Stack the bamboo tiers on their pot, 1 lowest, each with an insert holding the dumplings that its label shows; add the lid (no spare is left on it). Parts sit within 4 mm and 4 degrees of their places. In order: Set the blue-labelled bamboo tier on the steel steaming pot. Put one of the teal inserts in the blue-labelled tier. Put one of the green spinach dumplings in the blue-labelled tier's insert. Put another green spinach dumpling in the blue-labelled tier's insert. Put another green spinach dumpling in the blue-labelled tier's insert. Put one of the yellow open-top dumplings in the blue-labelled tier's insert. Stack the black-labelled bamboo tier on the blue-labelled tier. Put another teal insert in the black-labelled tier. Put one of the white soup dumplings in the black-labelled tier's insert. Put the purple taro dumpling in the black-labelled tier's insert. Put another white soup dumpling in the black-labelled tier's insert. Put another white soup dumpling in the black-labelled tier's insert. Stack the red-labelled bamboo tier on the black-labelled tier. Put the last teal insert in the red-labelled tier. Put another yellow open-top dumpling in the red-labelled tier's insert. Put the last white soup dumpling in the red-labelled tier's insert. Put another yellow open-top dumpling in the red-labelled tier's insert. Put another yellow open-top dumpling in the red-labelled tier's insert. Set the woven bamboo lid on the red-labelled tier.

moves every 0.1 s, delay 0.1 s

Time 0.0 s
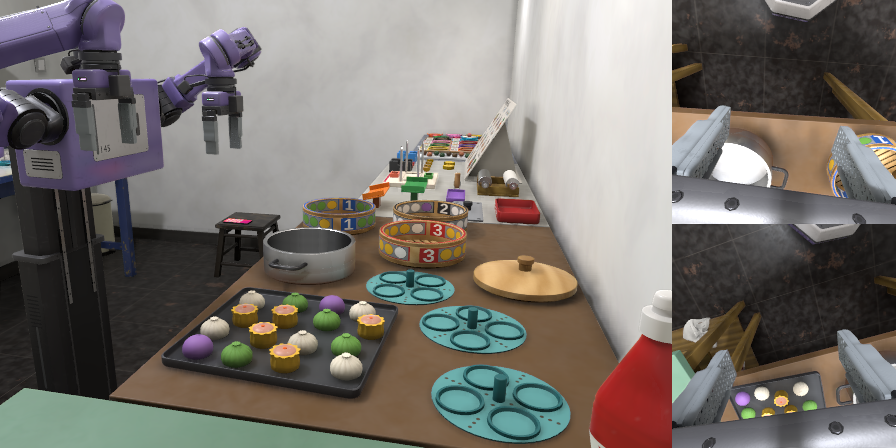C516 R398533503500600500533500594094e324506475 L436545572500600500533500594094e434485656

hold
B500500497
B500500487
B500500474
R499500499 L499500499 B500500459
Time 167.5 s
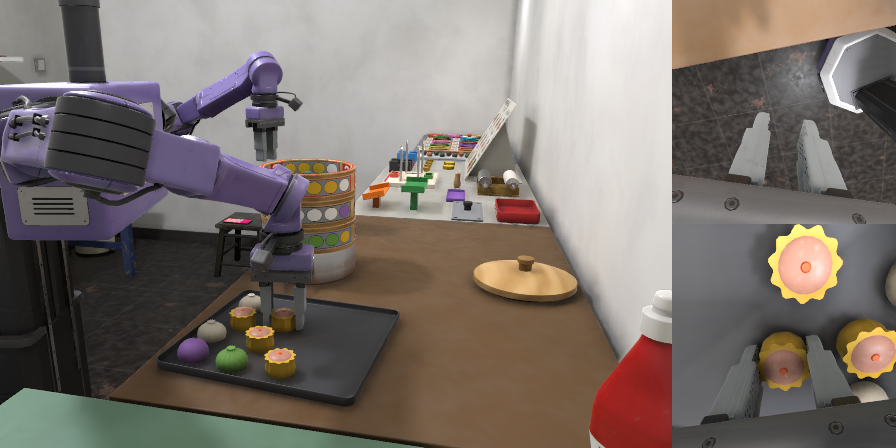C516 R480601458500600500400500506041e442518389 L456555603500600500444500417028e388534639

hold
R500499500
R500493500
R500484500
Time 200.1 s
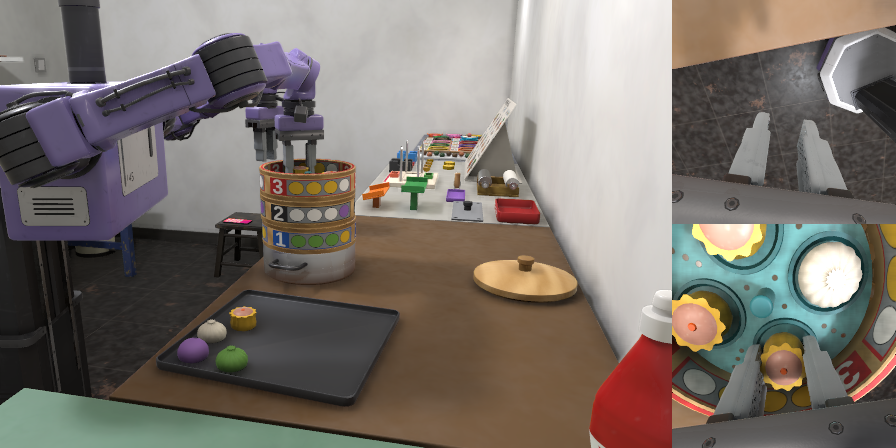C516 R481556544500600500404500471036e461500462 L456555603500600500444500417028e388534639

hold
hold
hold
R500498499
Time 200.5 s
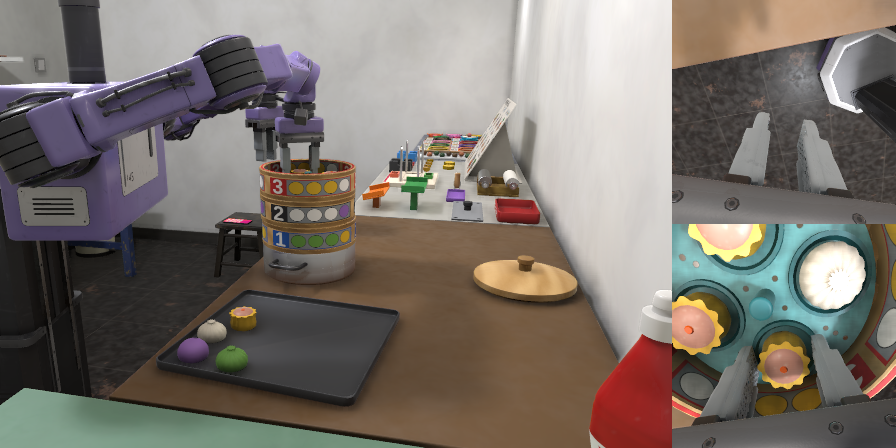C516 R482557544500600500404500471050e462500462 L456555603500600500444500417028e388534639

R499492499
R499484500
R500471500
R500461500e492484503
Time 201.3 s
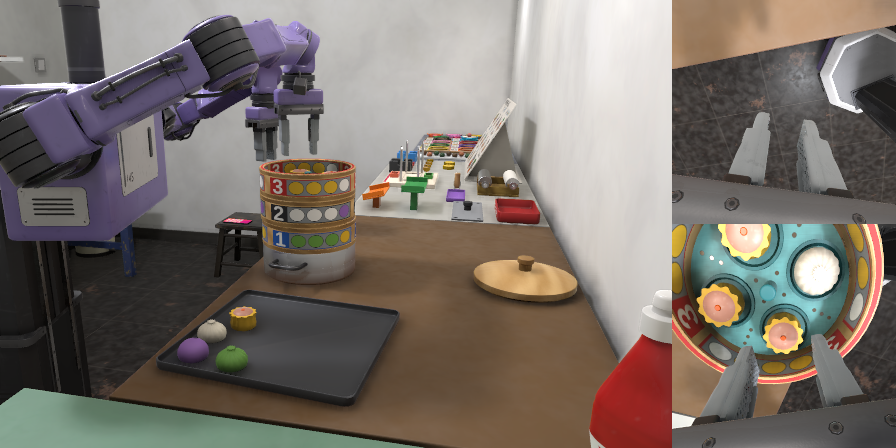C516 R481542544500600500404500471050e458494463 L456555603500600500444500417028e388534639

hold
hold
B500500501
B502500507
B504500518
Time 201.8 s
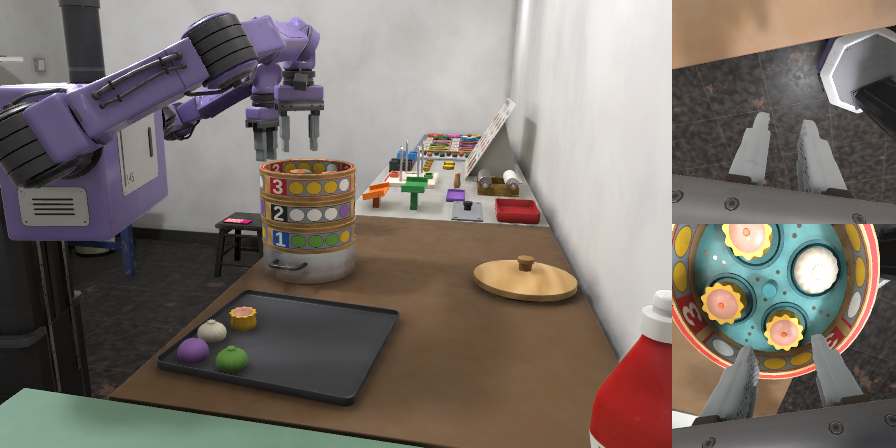C516 R481541544500600500404500471050e458493464 L456555603500600500444500417028e388534639

B508500532
L500500501 B511500545
R500500502 L499500502 B515501557
B517501567
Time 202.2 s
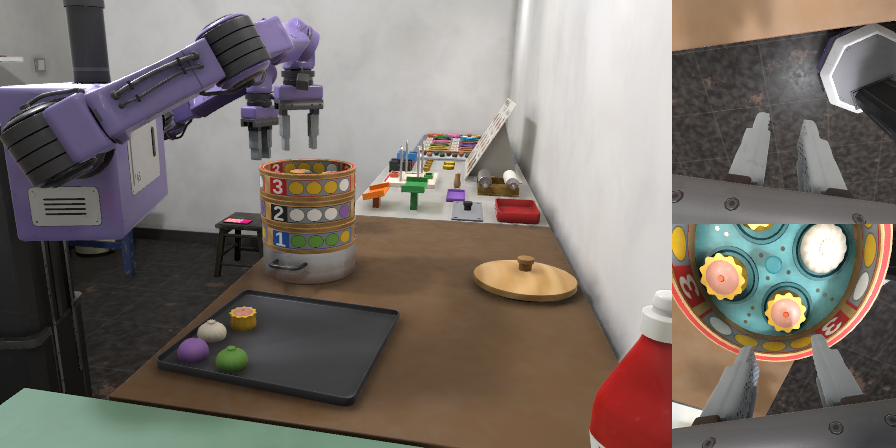C516 R481541552500600500407500464050e464493470 L451555609500600500450500413028e381534640

R499500501 B519501574
B520501578
R499500500 L499500500 B521502582
B521502583
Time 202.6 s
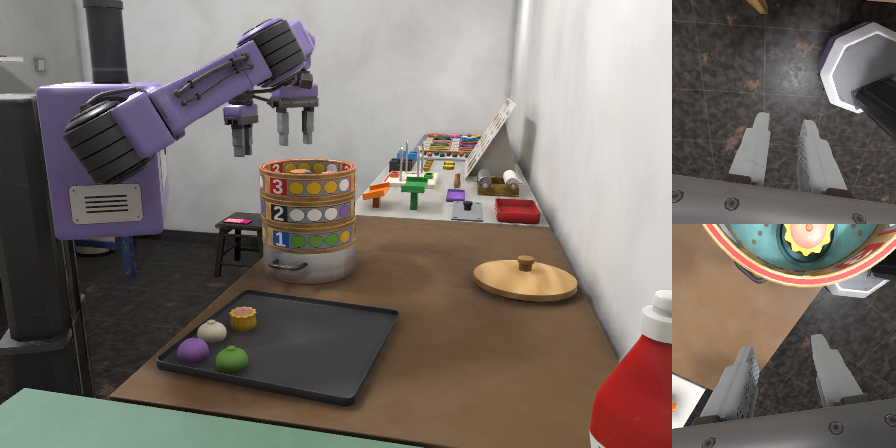C516 R477541572500600500416500446050e476493489 L436555622500600500468500405028e361534638

B520502581
B519502575
B517501568
B515501559
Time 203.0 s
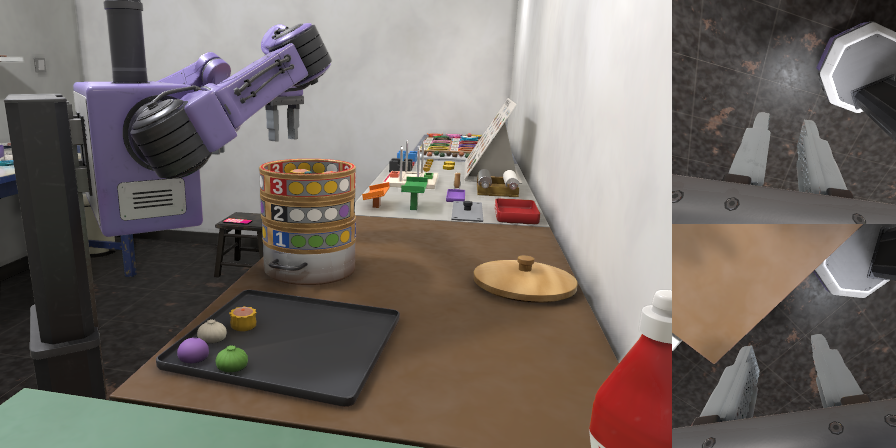C516 R467541594500600500430500428050e485493512 L416555634500600500491500400028e339534632

B512501549
L501500499 B510501538
R501500499 L501500499 B506501524
hold
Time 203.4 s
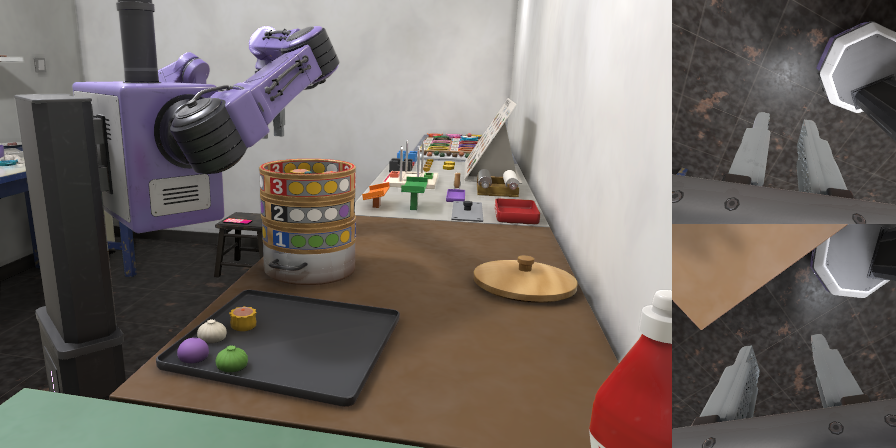C516 R459541607500600500441500419050e488493528 L402555638500600500505500400028e327534625

R502500498 L502499499
hold
hold
hold
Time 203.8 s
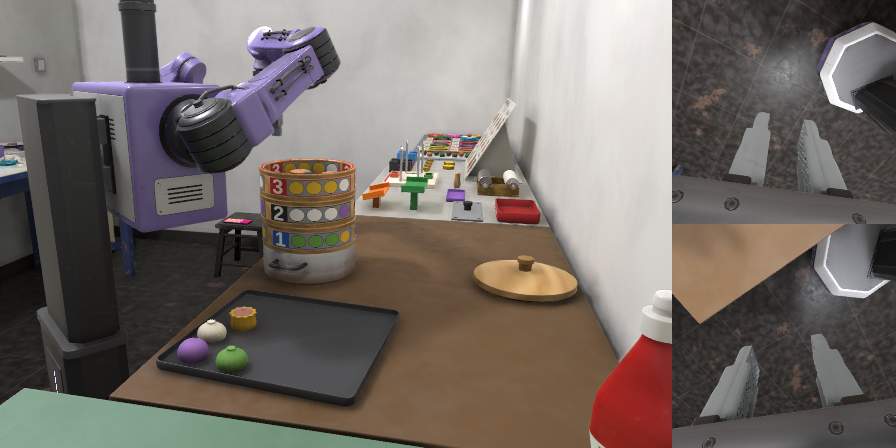C516 R458541608500600500443500418050e489493530 L401555639500600500507500400028e326534625

hold
R506502496500501500497
R514504489500502500496
R527508480500504500500
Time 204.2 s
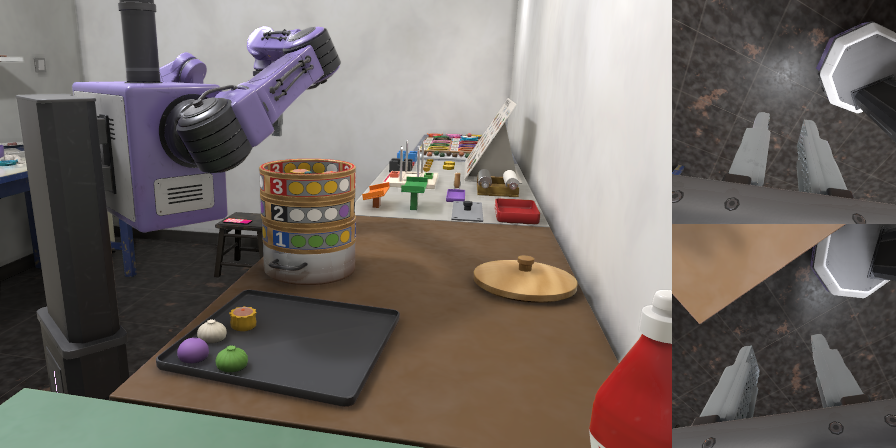C516 R458541608500600500443500418047e489493530 L401555639500600500507500400028e326534625

R538511473500506500500e534502472
R548514467500508500500e540505465
R553516463499509500500e541507459
R556517460499509500500e538507456
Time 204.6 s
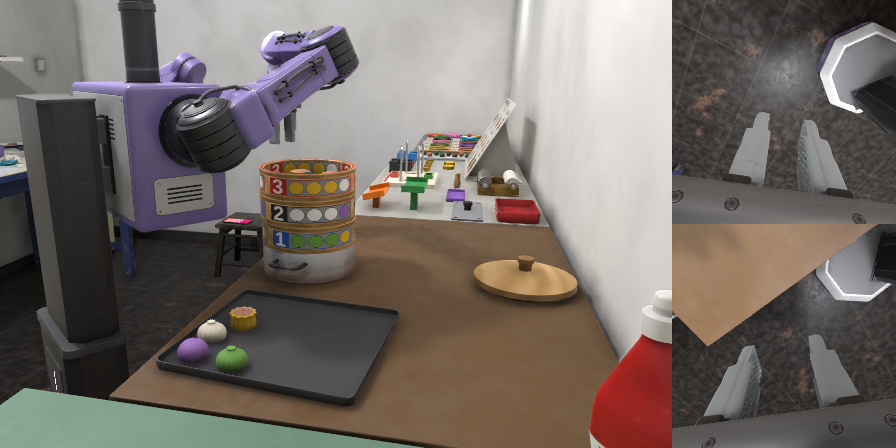C516 R469544600500600501438501422046e500493521 L401555639500600500507500400028e326534625

R556517459499509500500e534508455
R556517460500509500500e531510453
R556517460500509500500e527512453
R557517460499509500500e523512453
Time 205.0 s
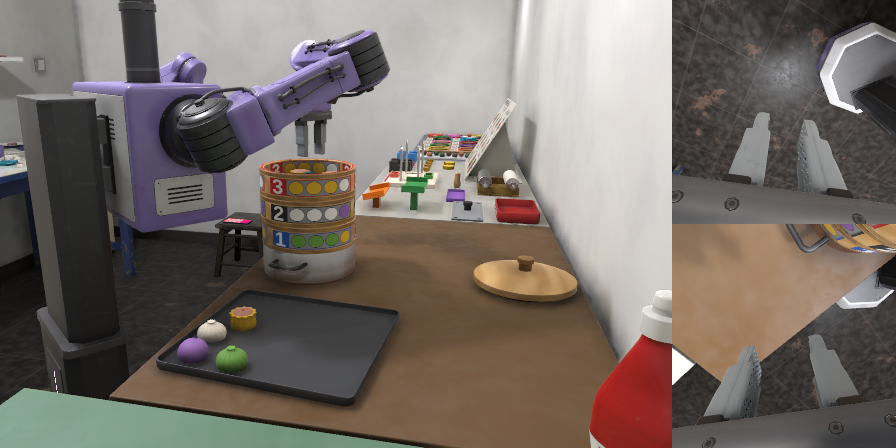C516 R488550586500600500430501429046e512496505 L401555639500600500507500400028e326534625

R557517460499509500500e520514454
R556517460499509500500e516514456
R556517460499509500500e513516456
R556517460500509500500e510516457
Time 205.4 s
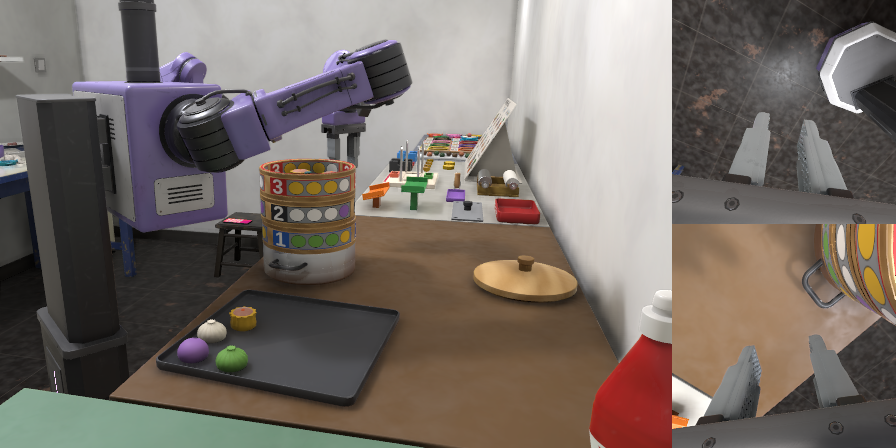C516 R507556572500600500422500437046e520501489 L401555639500600500507500400028e326534625

R556517460500509500500e507515459
R556518460500509499500e505516462
R556518460499509499500e503516465
R556517461499509499500e502517470
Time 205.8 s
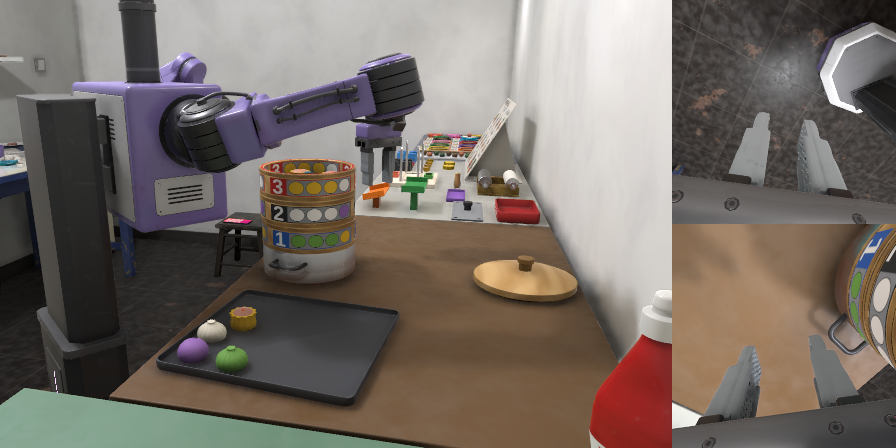C516 R527562558500600500416500446046e522507474 L401555639500600500507500400028e326534625

R556517461499509500500
R556517461500510500500
R556517460500510500500
R556517460500509499500
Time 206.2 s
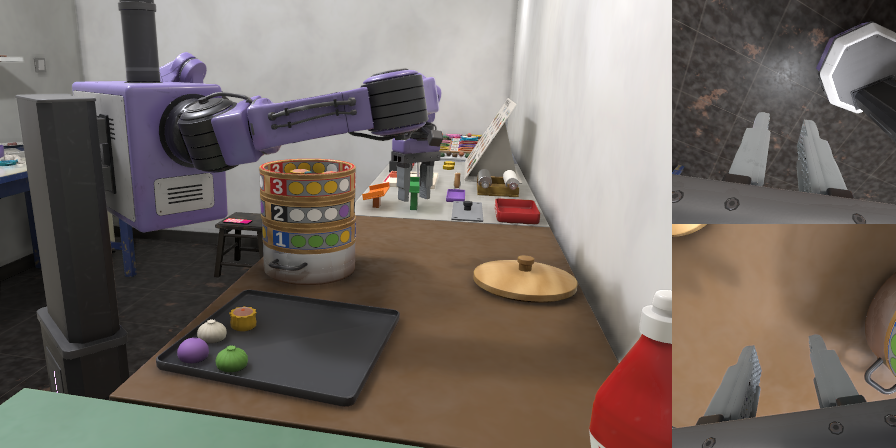C516 R546568545500600500411500455046e523512464 L401555639500600500507500400028e326534625

R556517460500509499500e499513486
R555517460500509499500e500514490
R555517460500509500500
R556517461500509500500
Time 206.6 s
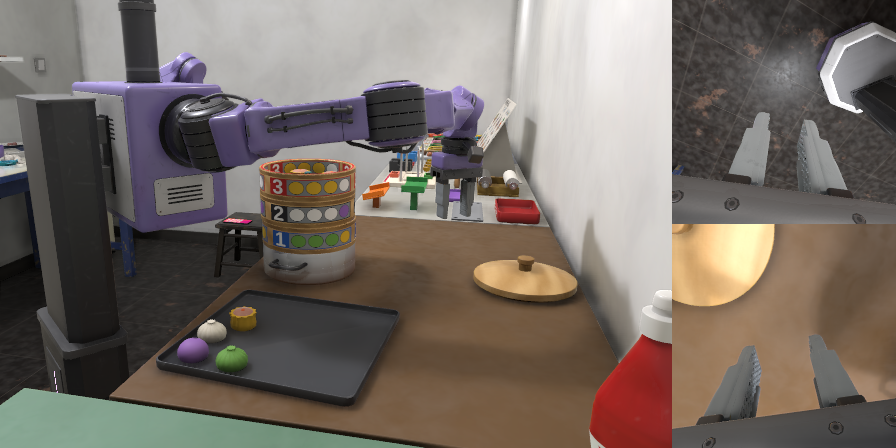C516 R565574531500600500406500465046e522516459 L401555639500600500507500400028e326534625

R556517461500509499500
R553516464500509499500
R548514467500508499500
R538511474500506499500
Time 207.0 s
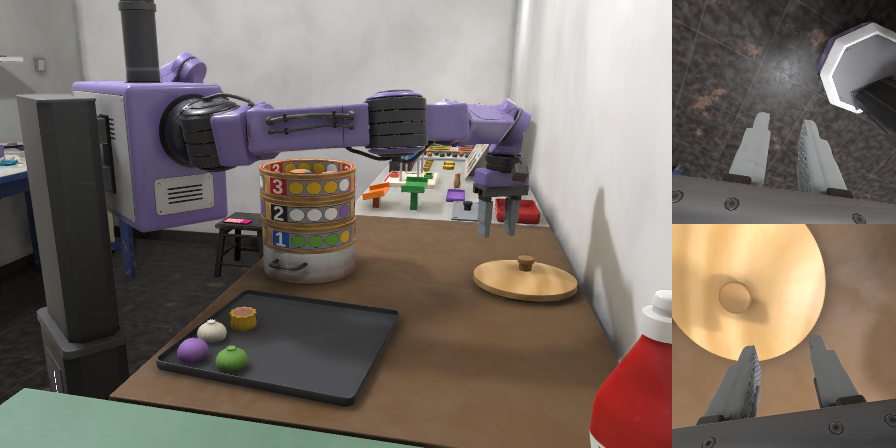C516 R584580517499600500403499476046e523519460 L401555639500600500507500400028e326534625

R527508482500504499500e503508513
R514504491e502508507
R506501497e501503504
Re501502501
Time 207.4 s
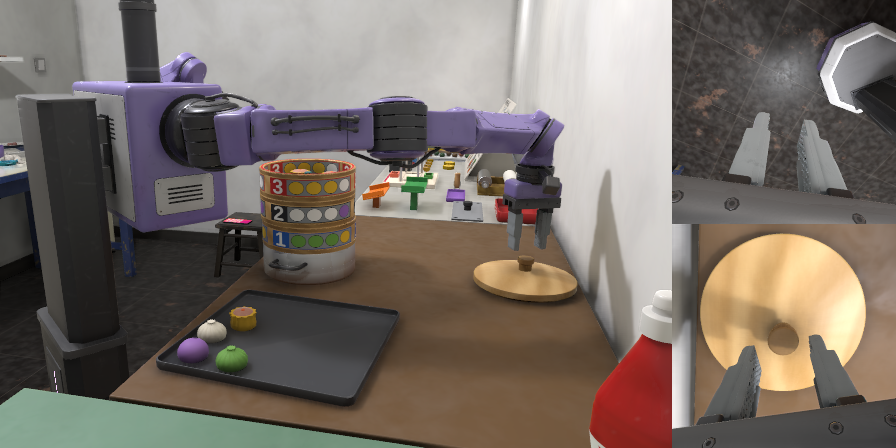C516 R595583509500600500402500482046e524522465 L401555639500600500507500400028e326534625

hold
hold
hold
R499507501
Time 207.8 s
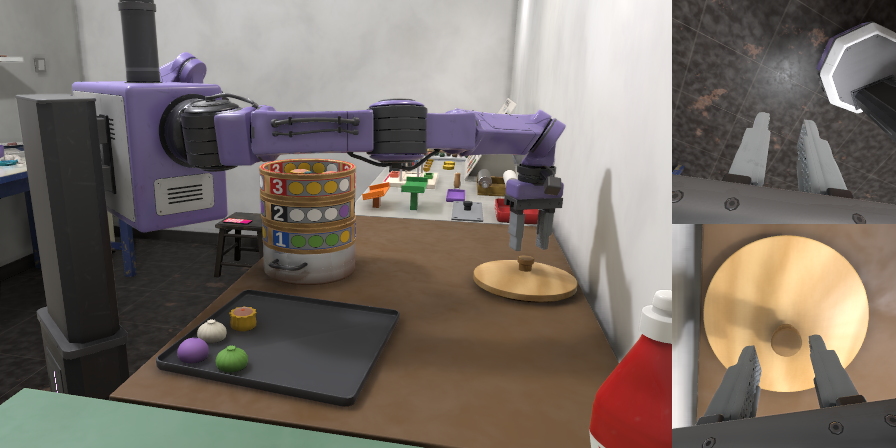C516 R595583509500600500402500482046e524522465 L401555639500600500507500400028e326534625

R498515501
R497523501
R499525500
R500520500
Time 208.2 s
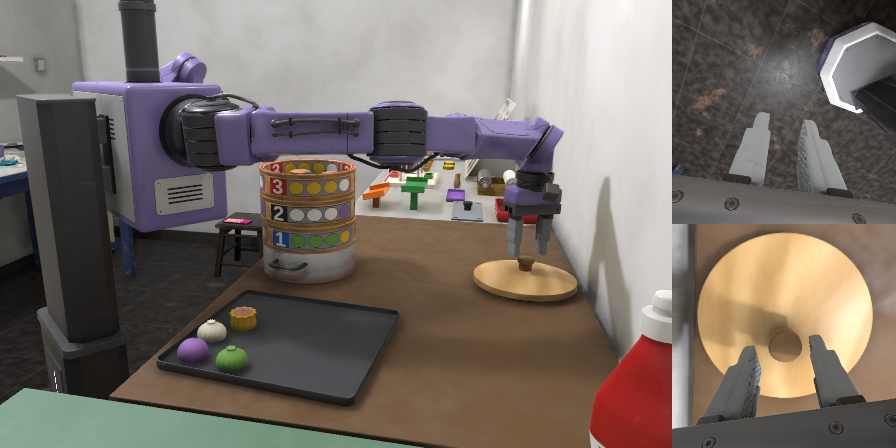C516 R595587510500600500402500482046e524523465 L401555639500600500507500400028e326534625

R500513500
R500506500
hold
hold
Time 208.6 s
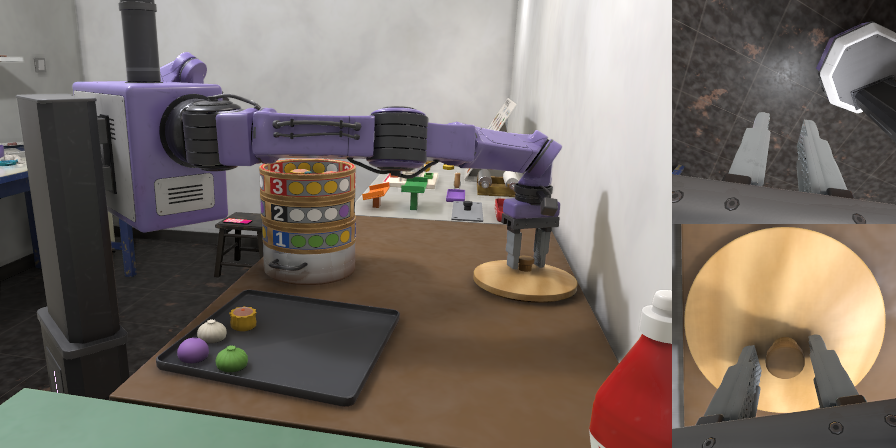C516 R595593510500600500402500482046e524525465 L401555639500600500507500400028e326534625

R500500500500501500460
R500500500500501500460
R500499500500500500460
hold
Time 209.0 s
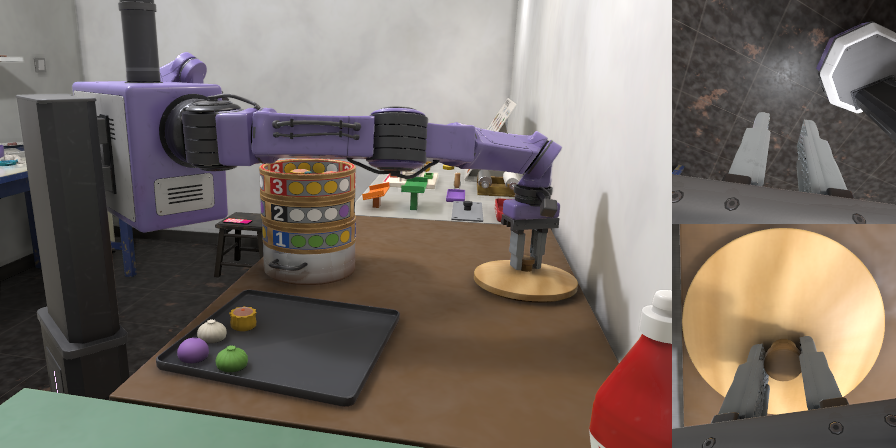C516 R595593509500600500402500482031e524525465 L401555639500600500507500400028e326534625

R500498500
R499493500
R499484500
R499469500
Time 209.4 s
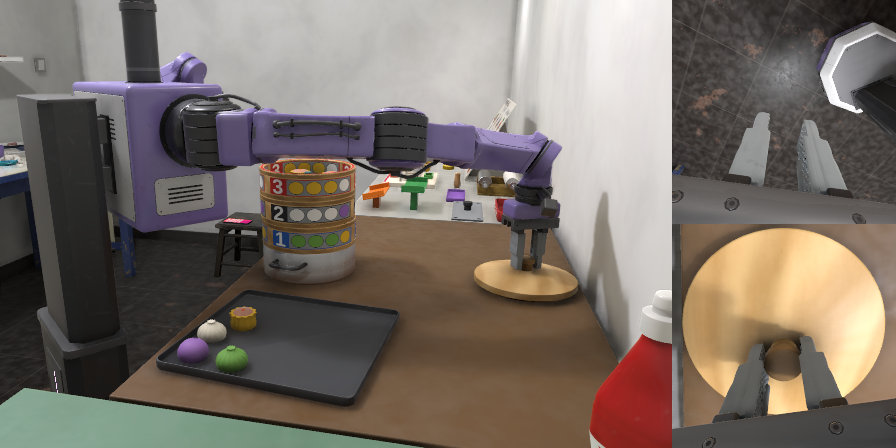C516 R595593509500600500402500482030e524525465 L401555639500600500507500400028e326534625

R498455501
R490445503
R479441505e495480482
R468442507
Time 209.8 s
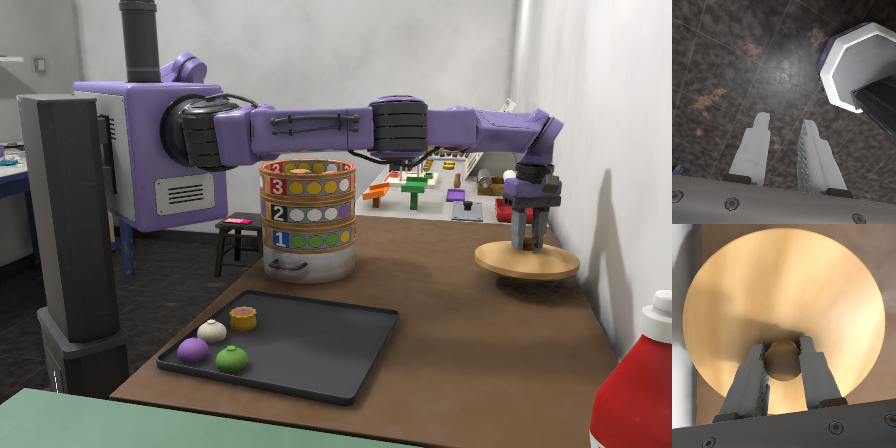C516 R594580510500600500402500482030e524520463 L402555639500600500507500400028e326534625

R461444507
R457447508
R454450509
R451452510
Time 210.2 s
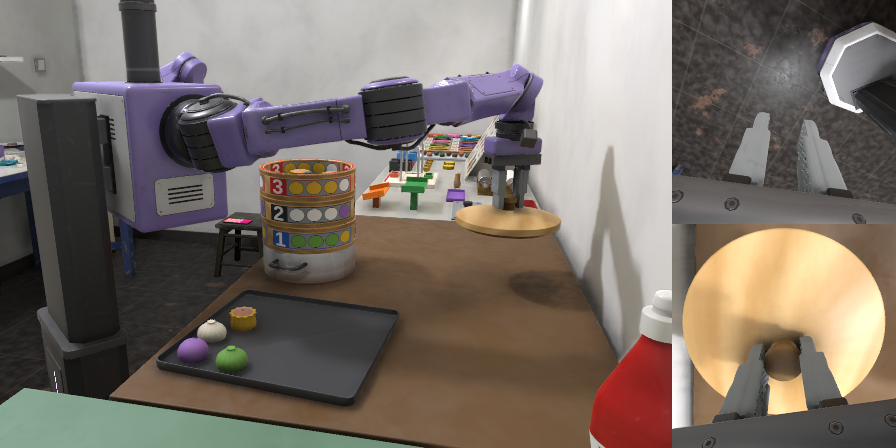C516 R582561512501600500402501482030e521513455 L401555639500600500507500400028e326534625

R448454511
R447456511
R445458511e492486490
R444461512e493487493
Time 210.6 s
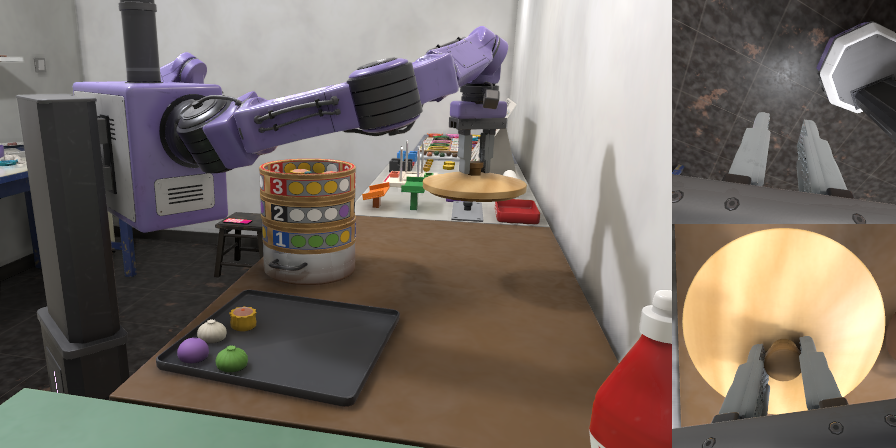C516 R565545516501600500402501482030e517507449 L401555639500600500507500400028e326534625

R442463512
R440466513
R438469513
R436474513
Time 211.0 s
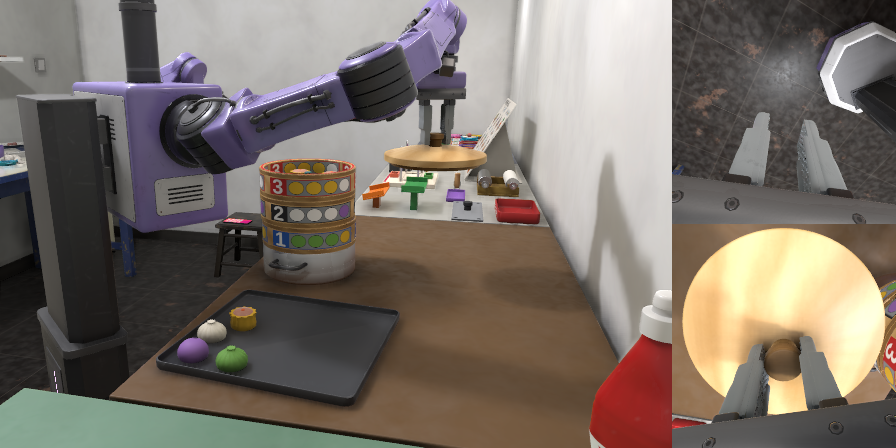C516 R546532520501600500402501482030e514502446 L401555639500600500507500400028e326534625

R435479513
R434487514
R434495514e496486505
R437505513e498490506
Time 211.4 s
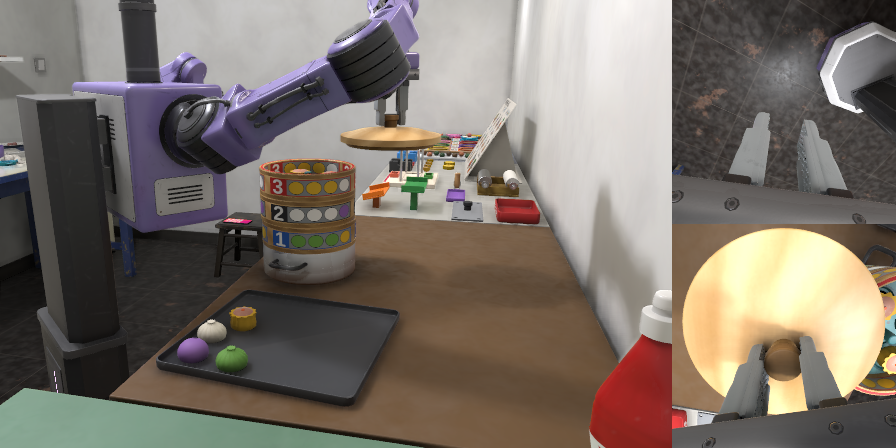C516 R524525524501600500402501482030e511496446 L401555639500600500507500400028e326534625

R443513511e500494507
R457516508
R471514506
R486509503
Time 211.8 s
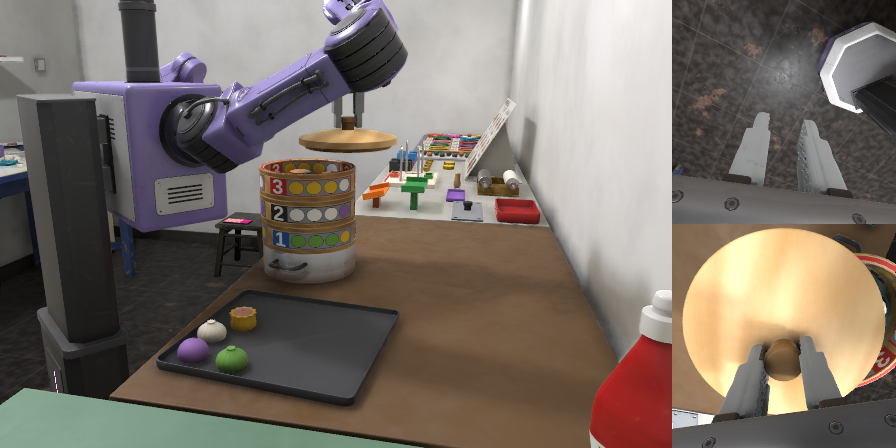C516 R505528529501600500402501482030e511493447 L401555639500600500507500400028e326534625

hold
hold
hold
R499499500
